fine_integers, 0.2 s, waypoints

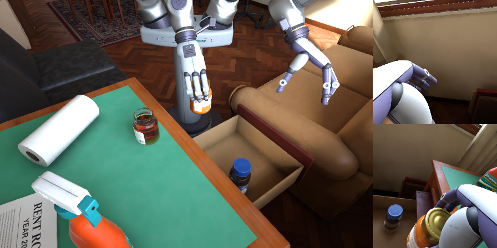R 628 121 835, -4 15 -99, 98 20 -1, 62, tips 17 13 137, 26 91 138, 6 93 138, -15 85 134. L 664 411 865, 44 -17 -88, -36 -93 0, 105, tips 17 8 136, 28 -113 138, 5 -113 138, -17 -114 134. Camera 1211 156 1255, -70 -11 -70, -12 99 -3
62771,12100,83486,-19021,-23329,-1452,6194,1698,1330,13681,2611,9084,13770,550,9264,13783,-1486,8534,13392,66449,41121,86475,29179,-5402,7235,10472,1668,833,13641,2816,-11254,13787,550,-11323,13790,-1748,-11429,13400

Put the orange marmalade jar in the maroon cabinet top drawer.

61962,16015,79952,-19670,-22824,-1561,4701,2084,5138,12775,2411,6683,13368,550,7664,13453,-1512,8512,13389,67345,38047,87566,28935,-6173,6988,9495,1659,274,13684,2727,-10714,13768,550,-10833,13791,-1657,-10624,13396
